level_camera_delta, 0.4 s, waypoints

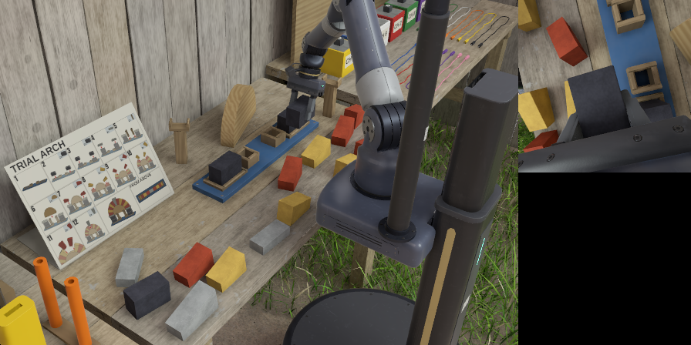R 138 1054 1762, -19 94 -29, -83 1 55, 50. Base. Camera 1197, 0 59 81, 100 -1 0

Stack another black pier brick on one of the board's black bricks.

R481499589500504500491 B500500500
